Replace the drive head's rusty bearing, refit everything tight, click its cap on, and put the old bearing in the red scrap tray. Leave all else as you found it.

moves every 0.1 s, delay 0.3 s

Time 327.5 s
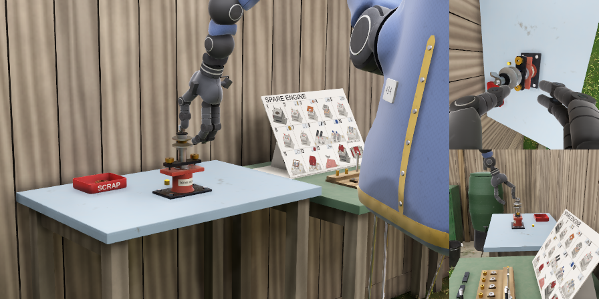C511 R478580745473590533558543431053t500463676i515538678m485538678e578425740

R518498526t500496501
R529498515t500496501
R533498497e520492495
R529498482t500499500
R514498471t500501500
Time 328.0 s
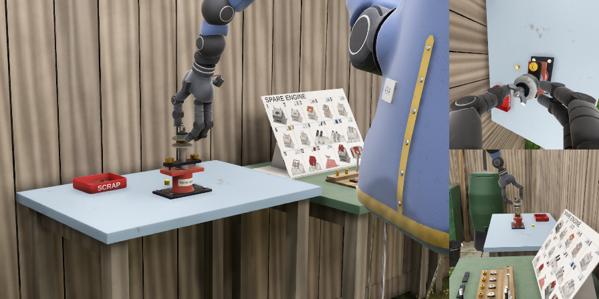C511 R476580757473591532559542431054t500461677i515538678m485538678e579428743

R498499467
R481500474t500503499
R470501487t500504499
R469500505
R476499520t500501500
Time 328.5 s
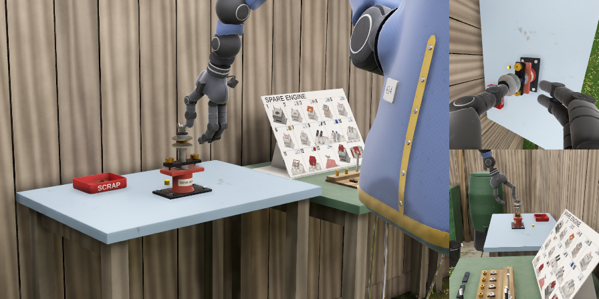C511 R483580746472590533558543431058t500458677i515538678m485538678e582424740

R492498529
R508498531t500497501e512502503
R523498521
R533498507t500497501
R532498490t500498500
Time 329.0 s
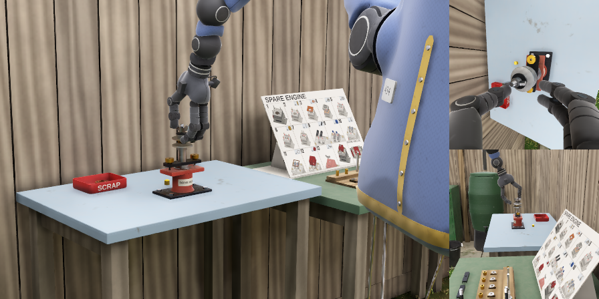C511 R473581754473591532559542431052t500464676i515538678m485538678e575429743

R523498476
R506499468
R490499469t500503499
R476500480t500504499
R468500495t500504500e471510505
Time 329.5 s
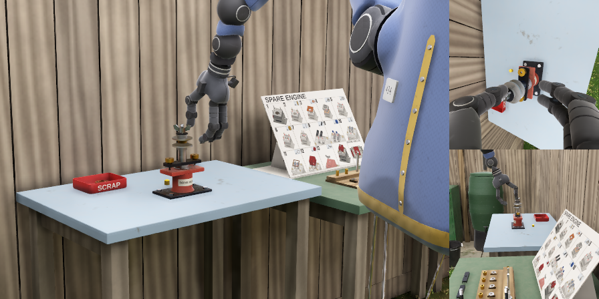C511 R485580751472590532559543431059t500457677i515538678m485538678e584425740

R472500512
R482499525
R500498530t500497501
R517498528t500496501
R529498515
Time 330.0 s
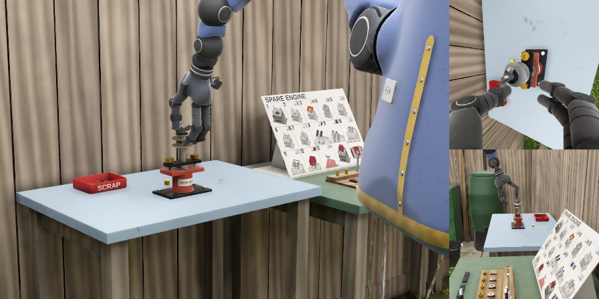C511 R473581749473591532559542431051t500464676i515538678m485538678e573427741

R534498499t500497500
R528498482
R516498471
R498499468t500503499
R482500473t500504499e473504501
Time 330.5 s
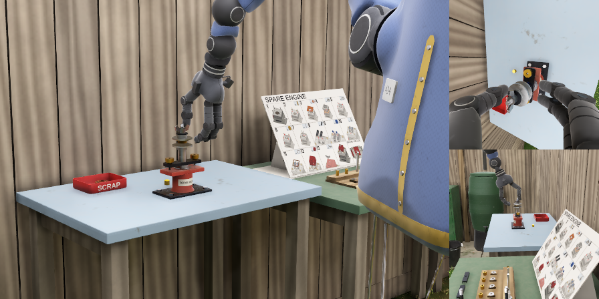C511 R483581756472591532559543431058t500458677i515538678m485538678e583426741

R471500487t500504499
R468500503t500503500
R478499519
R491499529t500499501
R505498525t500496501
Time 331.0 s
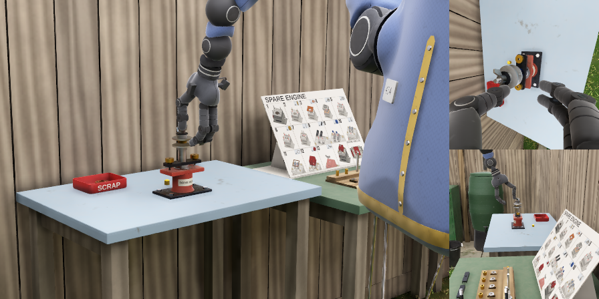C511 R477581745473591533558543431053t500462676i515538678m485538678e576425740

R513498517
R511497508t500495501
hold
hold
hold
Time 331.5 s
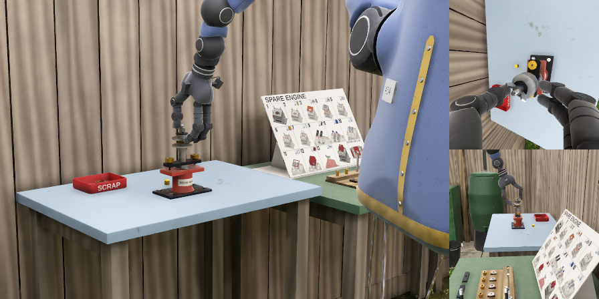C511 R475581756472591532559542431054t500461677i515538678m485538678e577428742

R504499500
R506499501t500501499
R507498501
R507498501t500502499
R508499501t500503499
R508499500t500504499
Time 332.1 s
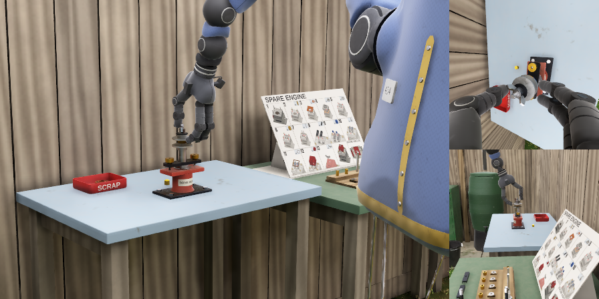C511 R476581757472591532559542431057t500458677i515538678m485538678e578427742

R508498499t500505500
R507499499t500506500
R508499499t500507500
R508499498
R508499497t500508499
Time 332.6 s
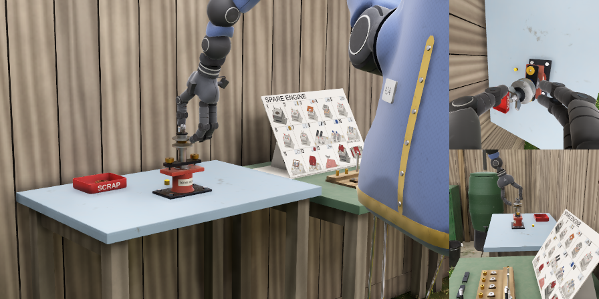C511 R478581757472591532559543431058t500457677i515538678m485538678e580427742

R509500496
R509500496t500509498
R508499495t500510498
R507499495t500511498
Rt500512498
